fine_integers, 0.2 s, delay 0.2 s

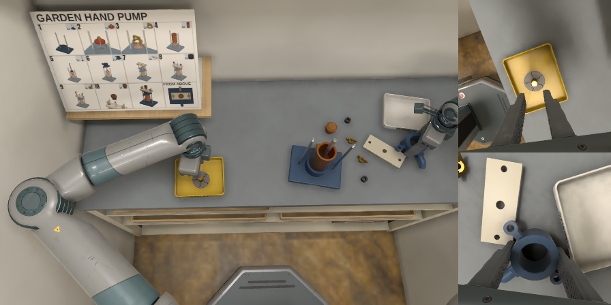R 628 -466 827, 0 0 -100, 81 -59 0, 71. L 530 252 937, 0 0 -100, 98 -18 0, 32. Base. Camera 208 165 1916, 35 -1 -94, -2 -100 0
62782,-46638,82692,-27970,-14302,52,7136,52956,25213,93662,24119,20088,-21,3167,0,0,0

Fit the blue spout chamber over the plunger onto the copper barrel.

62712,-46109,85233,-28027,-14253,7,5962,52987,25188,93650,24121,20090,-10,3167,2,3,1
